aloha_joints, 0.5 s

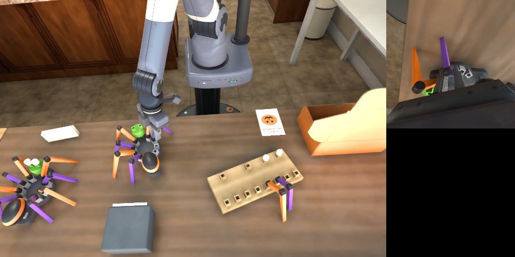R joints 30 40 101 -5 30 -157, 428 -225 60, 10 -11 -99, 76 65 1, 17. Torso joints 511. Base. Camera 876 -65 687, -59 -3 -80, 4 100 -7
[0.527, 0.704, 1.769, -0.089, 0.523, -2.733, 0.15, 0.511, 0.000, 0.000, 0.000]

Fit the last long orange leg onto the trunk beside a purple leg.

[0.521, 0.616, 1.758, -0.072, 0.622, -2.736, 0.15, 0.511, 0.000, 0.000, 0.000]
